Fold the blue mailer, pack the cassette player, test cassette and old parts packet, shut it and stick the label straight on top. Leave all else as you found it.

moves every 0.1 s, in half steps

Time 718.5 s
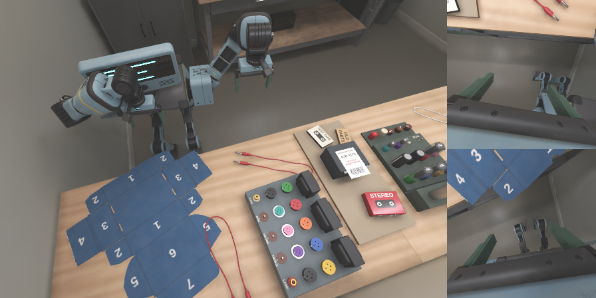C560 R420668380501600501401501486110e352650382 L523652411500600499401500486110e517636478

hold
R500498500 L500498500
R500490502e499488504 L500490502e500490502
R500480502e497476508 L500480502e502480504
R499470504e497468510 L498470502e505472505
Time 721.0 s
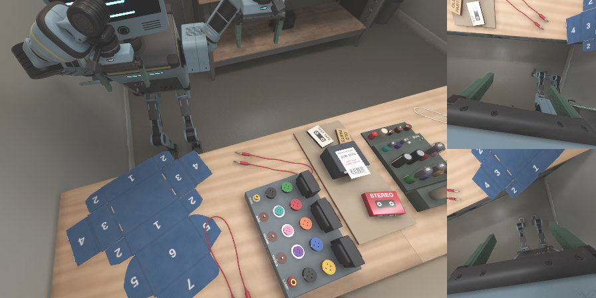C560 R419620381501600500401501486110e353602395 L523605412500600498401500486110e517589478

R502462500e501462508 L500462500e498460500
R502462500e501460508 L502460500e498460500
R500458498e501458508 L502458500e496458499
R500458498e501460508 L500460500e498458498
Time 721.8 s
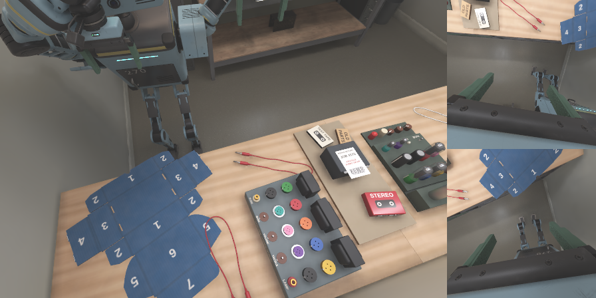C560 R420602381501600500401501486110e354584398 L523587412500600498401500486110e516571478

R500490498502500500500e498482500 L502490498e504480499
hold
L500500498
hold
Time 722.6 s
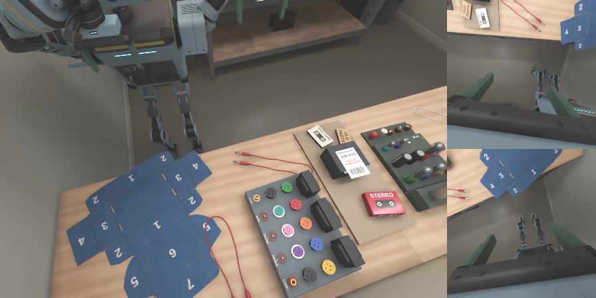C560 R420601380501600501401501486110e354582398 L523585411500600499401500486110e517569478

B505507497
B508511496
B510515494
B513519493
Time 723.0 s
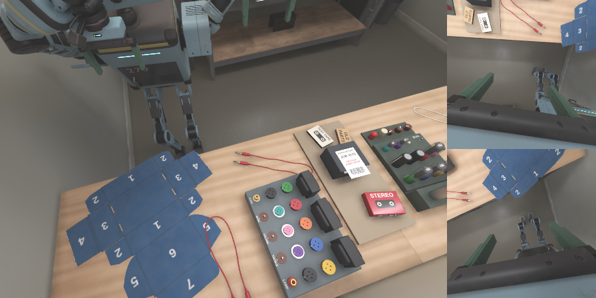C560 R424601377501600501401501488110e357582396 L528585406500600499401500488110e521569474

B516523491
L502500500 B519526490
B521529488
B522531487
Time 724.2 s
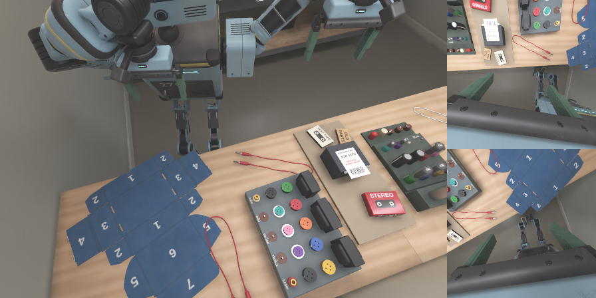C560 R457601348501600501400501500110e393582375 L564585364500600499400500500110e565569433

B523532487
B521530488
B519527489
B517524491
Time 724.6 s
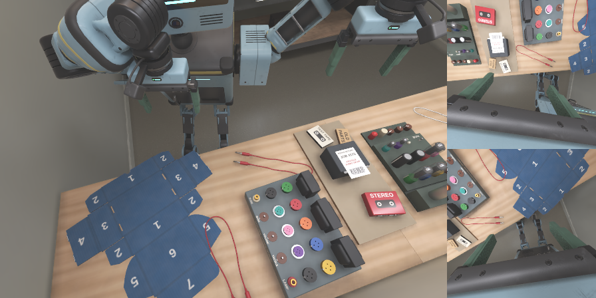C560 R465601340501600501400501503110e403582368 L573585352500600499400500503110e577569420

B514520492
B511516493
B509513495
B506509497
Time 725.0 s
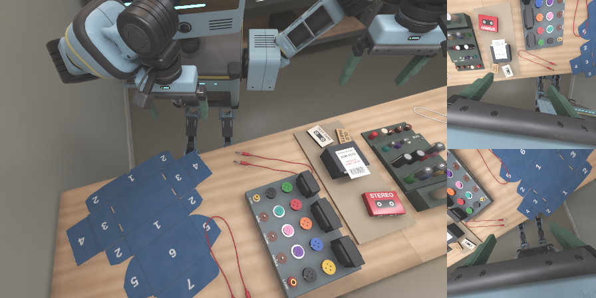C560 R470601334501600501400501505110e409582363 L578585344500600499400500505110e584569412

B503504499
hold
hold
hold
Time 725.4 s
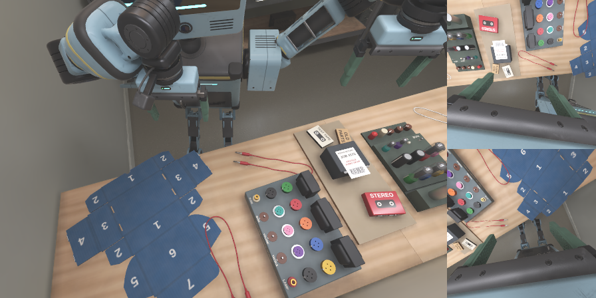C560 R471600333501600501400501505110e410582363 L578585344500600499400500505110e585569411

hold
hold
hold
R502500502502500498500
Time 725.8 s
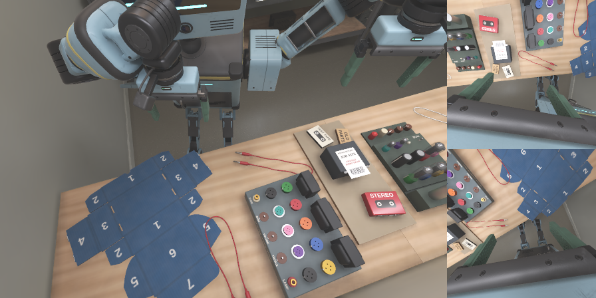C560 R471601333501600501400501505110e410582363 L579585344500600499400500505110e585569411

R509502505503502494500
R515504506505504491500
R521504507507506489500
R528506511508508485500e496504497
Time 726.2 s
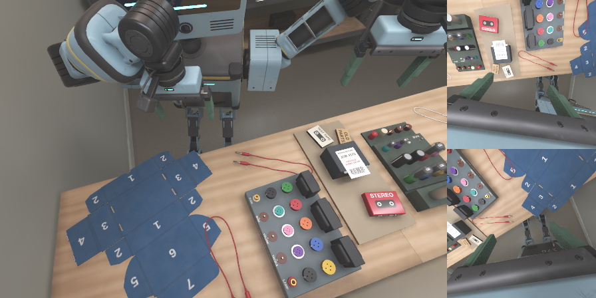C560 R475601335509599505401508509110e409583362 L579585344500600499400500505110e585569411

R532506514512508480500e492504497
R535502518515510478500e491508493
R541500521519512475500e493512491
R546496526521516473500e491512491
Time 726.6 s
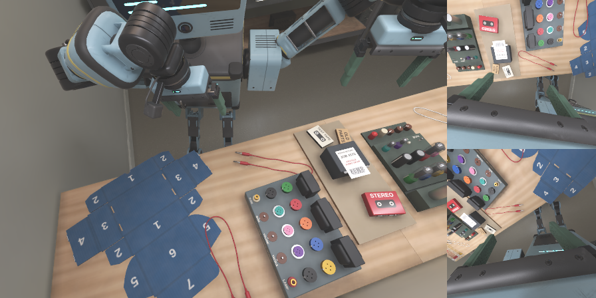C560 R483602339527595515405524519110e408585360 L579585344500600499400500505110e585568411

R548490530526518470500e489516489
R551482532532520470500e489516489
R553476533536522469500e488518487
R553468535542524468500e488520487
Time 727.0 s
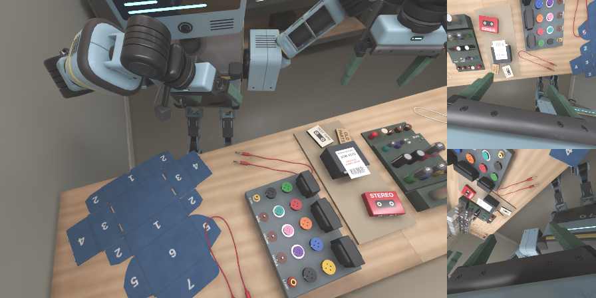C560 R495597346551580531417537542110e406588358 L579585344500600499400500505110e585568411

R549458534550524469500e486522488
R546446530556526468500e486524486
R542434527563528470500e484524486
R535430522569526473500e484526486
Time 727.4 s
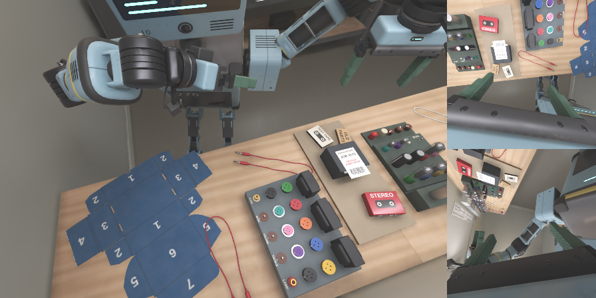C560 R505584352574547547437527572110e403593355 L579585344500600499400500505110e585569411

R528420513576526476500e484524488
R520414499584524479500e482530488
R512412484588522480500e480532488
R504412471592520482500e484532486
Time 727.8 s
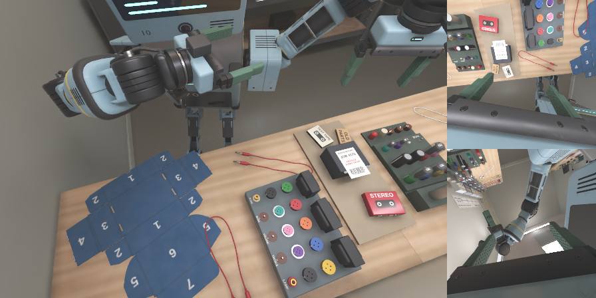C560 R509565351587502549453483586110e399599353 L579585344500600499400500505110e585569411

R496416456597518483500e484534486
R490426441599514485500e481532490
R486440425597512485500e481530492
R485454413595512488500
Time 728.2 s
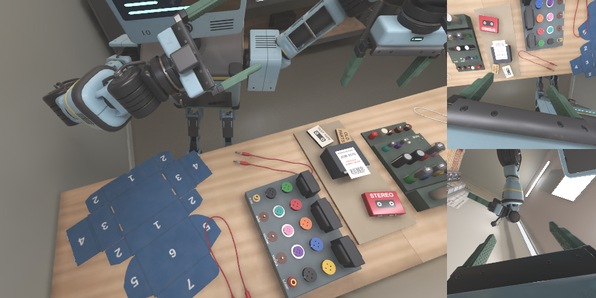C560 R506550336589463525455431557110e395605351 L579585344500600499400500505110e585569411

R482470410591512488500
R481490404590514490500
R481510402588514493500
R479526404586512493500
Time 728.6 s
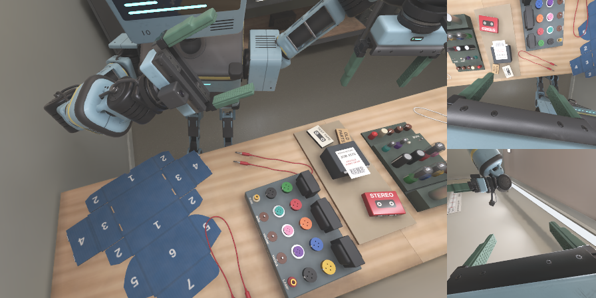C560 R502549318587452491453413512110e392611349 L579585344500600499400500505110e585569411

R480546408586512495500
R481564414585514499500e486522498
R480580424579514504500e487522496
R482592436573514507500
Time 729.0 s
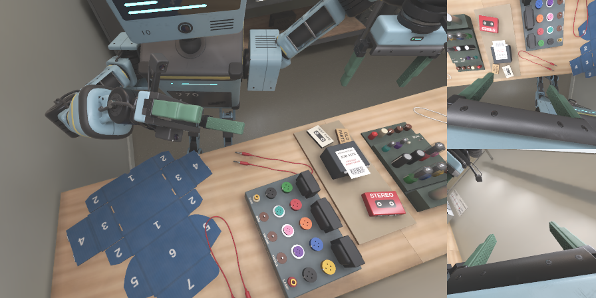C560 R498562299584468456450422462110e389616349 L579585344500600499400500505110e585569411

R481602446568518511500
R478608456561518516500e490518499
R473616463557518521500e492516499
R468622472553520523500e494514499
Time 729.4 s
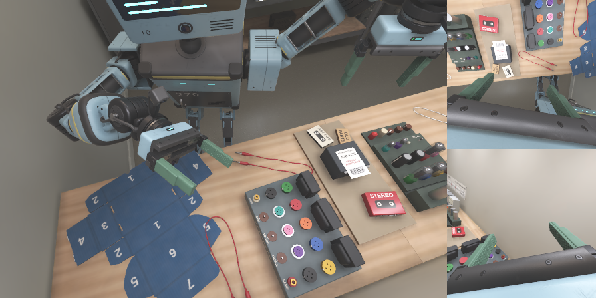C560 R492589288577507437450445433110e387620349 L579585344500600499400500505110e585569411

R461626479554522525500e494518499
R454628484554522525500e488514502
R446626491551524524500e488514502
R439624498549526524500
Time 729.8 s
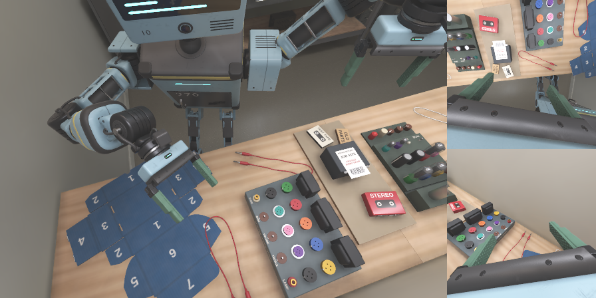C560 R483614286564542435447463424110e384624349 L579585344500600499400500505110e585569411

R438618506546526524500
R435606512544526525500
R434598519541526523500
R435588525537526523500e494520501
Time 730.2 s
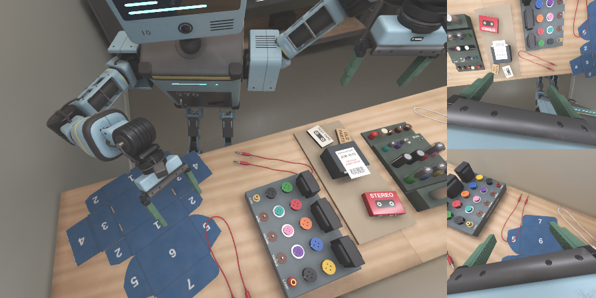C560 R467641289539575446435481426110e381627349 L579585344500600499400500505110e585569411

R437578526533524524500
R441568528531522522500
R443560530527520521500
R448550531525518519500
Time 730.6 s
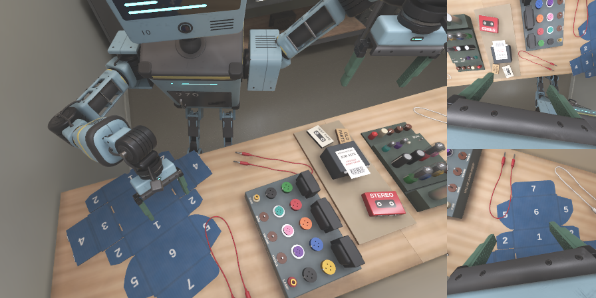C560 R454656296518590460426485434110e379630350 L579585344500600499400500505110e585569411

R453542528522516517500
R457536526520514516500e498512500
R463528523516514514500e498512500
R468522520514512512500e498508500
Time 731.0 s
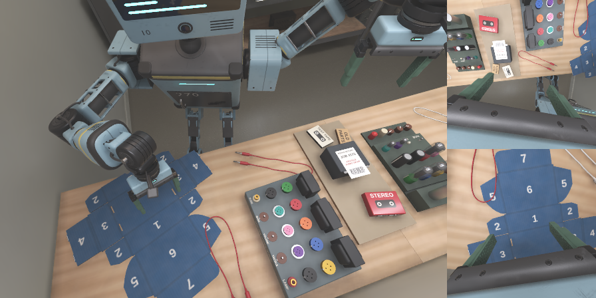C560 R445664301504596472421486440110e378632350 L579585344500600499400500505110e585569411

R474516517511508511500
R479512513507506509500
R487508510505504507500
R493506507504502503500
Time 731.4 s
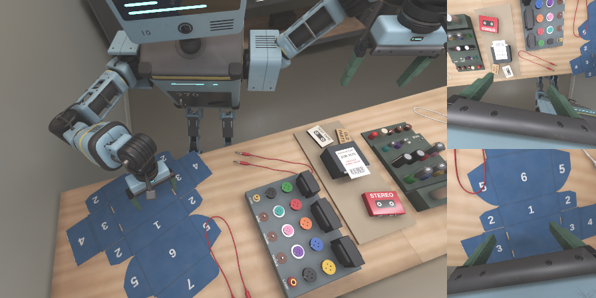C560 R441666304497597478420484443110e377633350 L579585344500600499400500505110e585569411

hold
hold
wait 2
L502500502
L505500505498500502500
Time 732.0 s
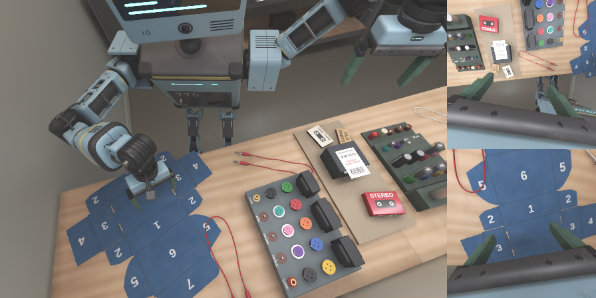C560 R441666304497598478419485443110e377633350 L579585344500600499400500505110e585569411

L507498509497500504500
L512498513497498504500
L514498516495498507500
L514500518493498507500
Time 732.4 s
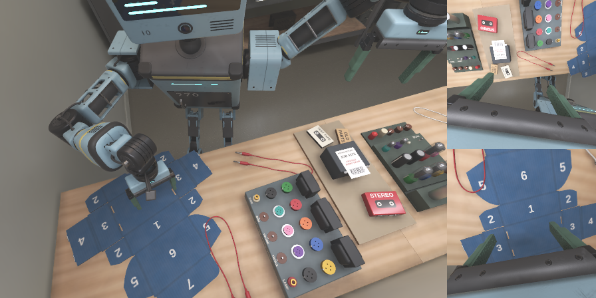C560 R441666304497598478420485443110e377633350 L581585346496600496400496504110e588571414

L519500522493500509500
L521500525493500511500
L522502527492500513500
L522506529490500513500
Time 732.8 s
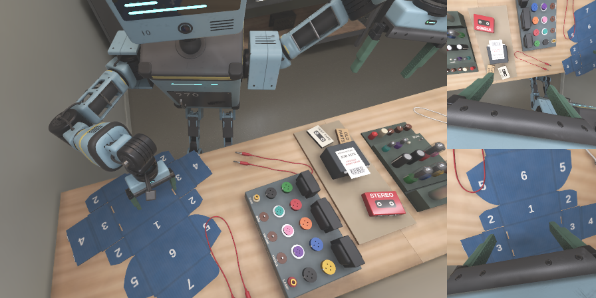C560 R441666304497598478420485443110e377633350 L586585353487598489401487505110e594576420

L520508530488500514500
L520508528488502516500
L518510528488504516500
L516514526486504518500
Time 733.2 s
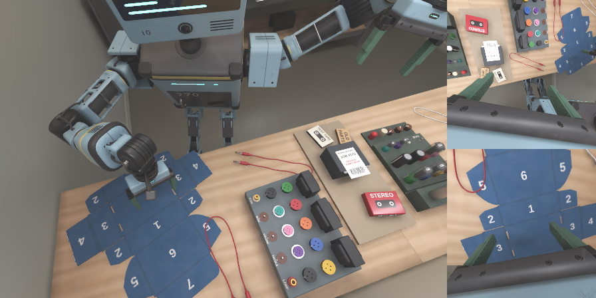C560 R441666304497598478420485443110e377633350 L590587359475595480403476508110e602586426

L513514524484506518500
L509516521484508518500e531558518
L502516518484510518500e530560510
L498516514484512518500
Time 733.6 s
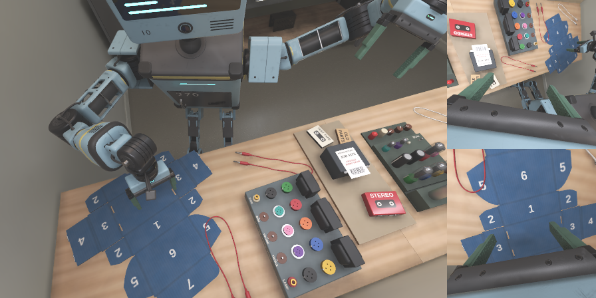C560 R441666304497598478420485443110e377633350 L592591364460587470409464518110e610600430

L493516511484516516500
L487512508482518516500
L480508505482518514500
L474506501479520513500e514558468
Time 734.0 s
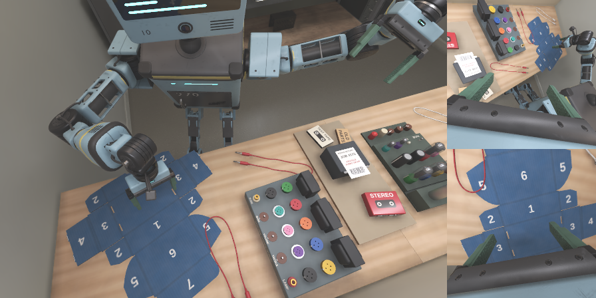C560 R441666304497598478420485443110e377633351 L589593365446576465417458536110e615616425

L465504496479522513500
L460508485488516514500
L454528458508504515500e497546430
Re500500500 L445546435526492513500e493536428
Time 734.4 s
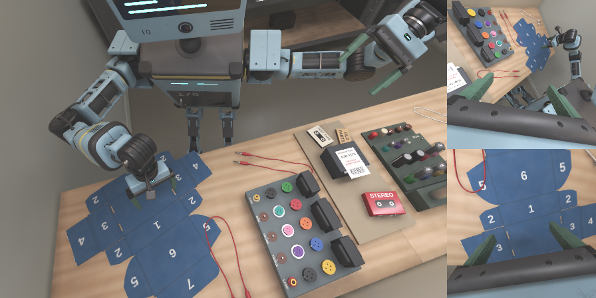C560 R441666304497598478420485443110e377633351 L579598359435569468425450542110e616628412

L436552426534486510500
L426548427535484506500
L422548431536482501500e477512418
L421552438538480497500e477506432
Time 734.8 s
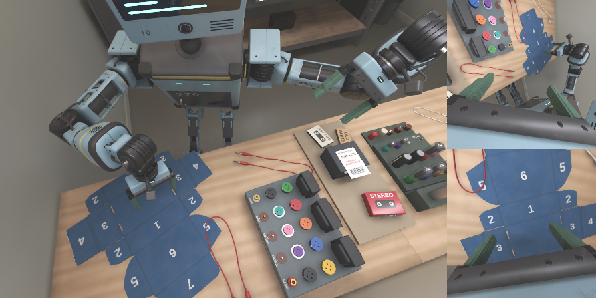C560 R441666304497598479420485443110e377633350 L563609343437575480422439517110e612633394

L420554444537478493500e473502435
L419554452535478491500e472500439
L418554458531478488500e470496443
L419550466526478484500e469492446
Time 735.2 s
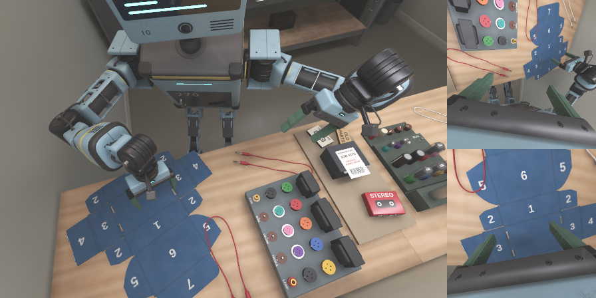C560 R441666304497598479420485443110e377633350 L545621332446584491417445488110e606633380

L422546474522478483500e467490448
L425546480520478483500e468488454
L429544483516480482500e466484456
L436542488512480480500e467482460
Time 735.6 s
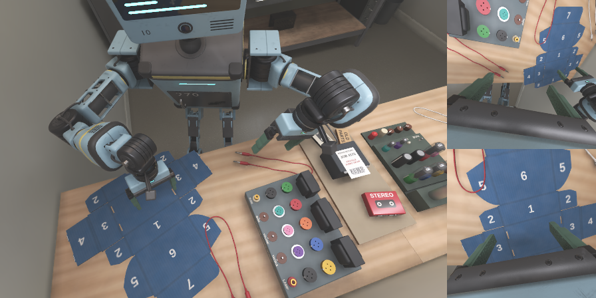C560 R441666304497598478420485443110e377633350 L528631328460591496414461467110e598630369

L440542492510480481500e467482464
L447536495508482483500e468480468
L453534498506484483500e470482472
L460534499504484483500e473484475
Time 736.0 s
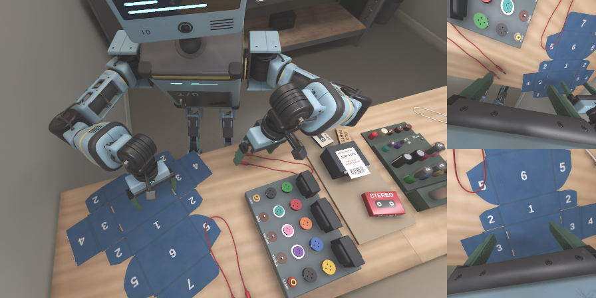C560 R441667304497598479420485443110e377633350 L517640327474596497415475453110e591625362

L466530500500484484500e473486477
L470524500498486486500e478482483
L474524501500488488500e478482485
L480520503501490490500e482484488
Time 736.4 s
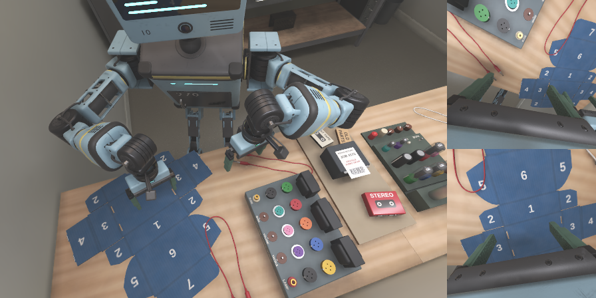C560 R441666305497598479420485443110e377633350 L511645327484599495418483445110e585622357

L484516502499492492500
L488516502499494494500
L492510501497496494500
L494506501
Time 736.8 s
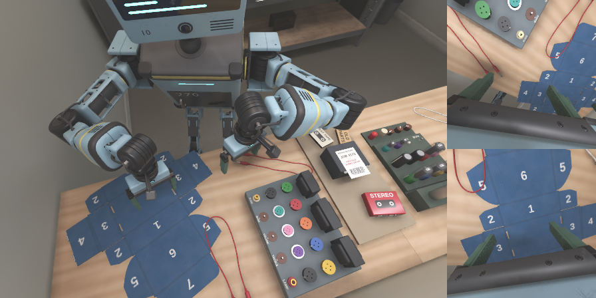C560 R441666304497598478420485443110e377633350 L508648327490599493420487441110e582620355

L496502501500498498500e498492498
hold
hold
hold
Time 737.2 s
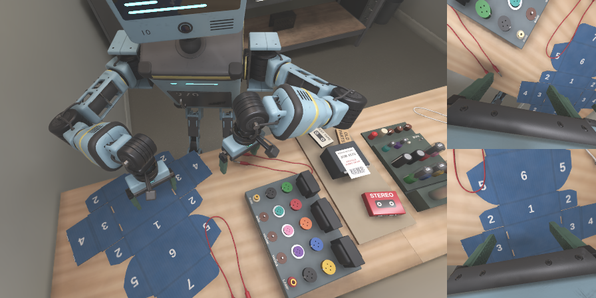C560 R441666304497598478420485443110e377633350 L508648327490599493421488440110e581619355

R470510472500500500460 L464524491500500500460
R442518445500500500460 L429548483500500500460
R427524435500500500460 L413558481500500500460
R429522435500500500460 L417556483500500500460
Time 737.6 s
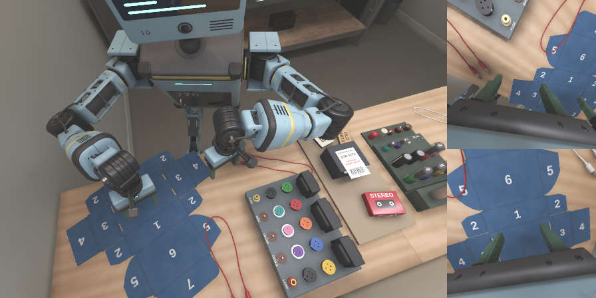C560 R429670293497598479420485443067e374635352 L493658324491599493421488440070e572622349

R433520436500500500460 L421558484500500502460
R435520438498500500470 L425562484500500502467e436522472
R435524436 L429570485e443526477
R433528436 L436576486e445534481
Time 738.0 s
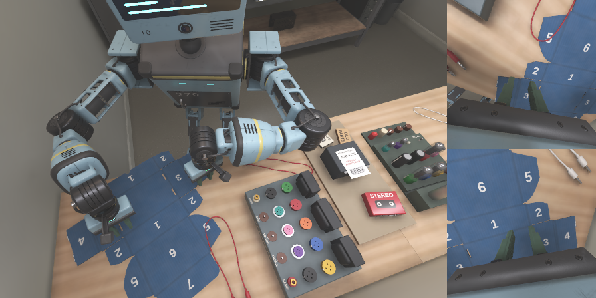C560 R414676279497598478420485443030e372636353 L477673320491599494421489440030e558628342

R435534438 L442582487e448540485
R440536439 L450576488
R440542441500500500500 L471548494
R445540447 L490514499
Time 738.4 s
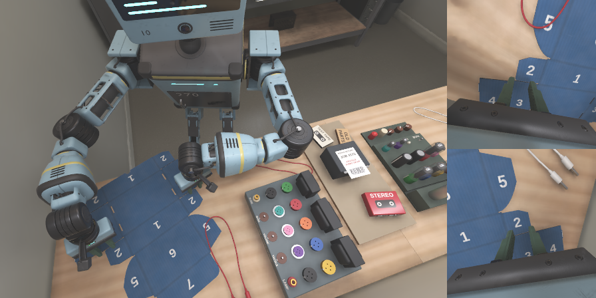C560 R399684266497598479419485443030e376638351 L468686318490599493421488440030e548636340

R468524468
hold
hold
hold
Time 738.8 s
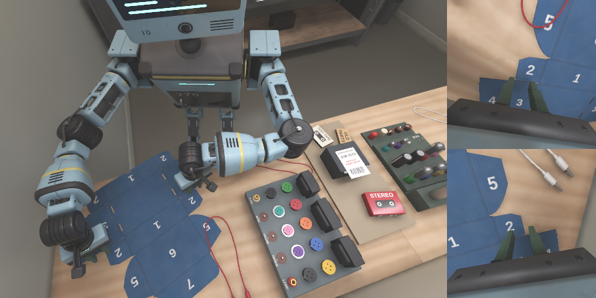C560 R397686264497598478420485443030e380639350 L468686319490599493421488440030e548636340

R485528492498502502470 L502528498
R468556486499502504500 L503556496498500500500
R466562486499500506500 L503562496
R474546489499500504500 L504550498
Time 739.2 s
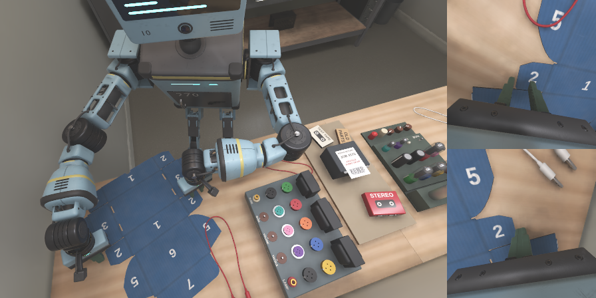C560 R391697261493597477420481443000e381643350 L469696318490599492421488440030e549641340

R485536496 L502538500
R498524500 L498524498
R502514500 L498512498
hold
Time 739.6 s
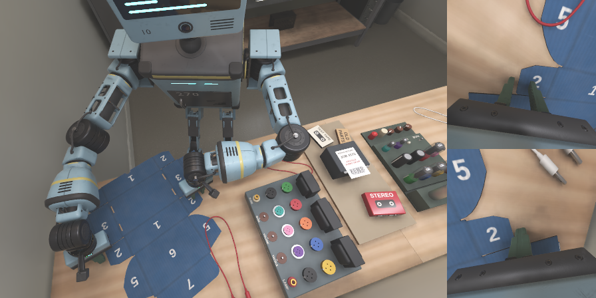C560 R390701261493597477420481444000e382645350 L469700318490599492421488440030e549644341

hold
R509506507 L489508493
R516504514 L480504488e481496496
R507506523500502500500e463502513 L477504497498502502500e486496498
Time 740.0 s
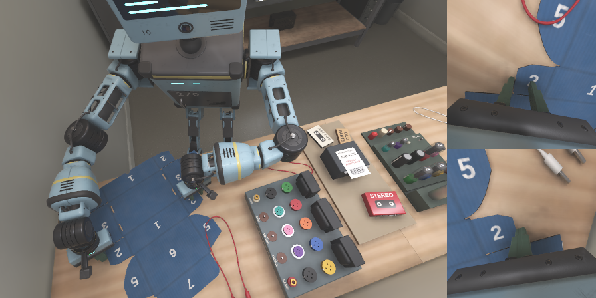C560 R391700263492597477420480444000e380646350 L467700317491599493420489440031e546643340

R492506533502504500500 L484504514e494500499
R482506551508504497500 L482504531498504502500
R476506562510504497500 L477504541498506502500
R471508568512506496500 L474504546499508504500
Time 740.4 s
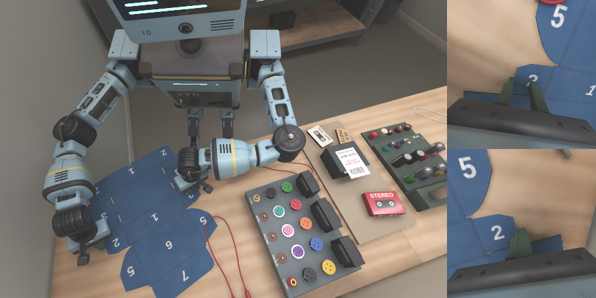C560 R387700273492597479418482446000e368646356 L464700323491599493418489443031e545643340

R471508570514506496500 L474504546501508504500
R473508570512506496500 L475504544500508502500
R476508564510506497500 L477504541500506502500
R485508542508504497500 L483504526
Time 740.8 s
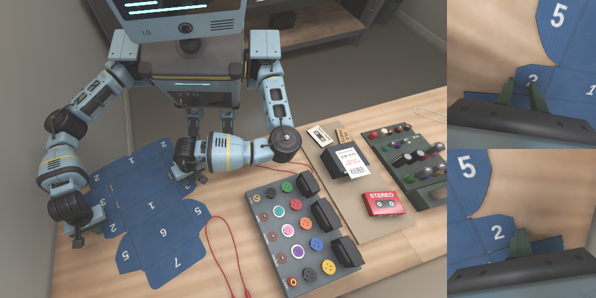C560 R381701285494599484415486449000e356648364 L460700332491599494416489447031e542644340

R497508521
Re500494498
hold
hold
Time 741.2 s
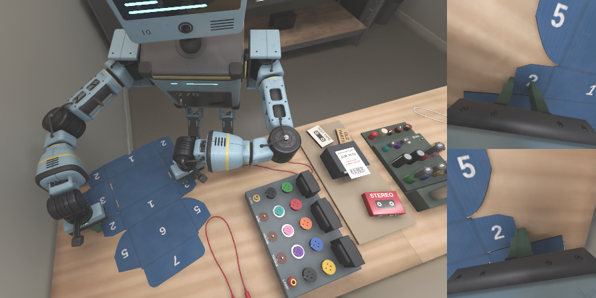C560 R380701286494599485415487450000e355647365 L460700333490599494416489447030e542644340

R489508522506508499500 L495502491498510502500
R474508536508518497500 L493504481498518502500
R471508540508520497500 L494504472498520502500
R476508535506520497500 L496504468498520502500e502494500
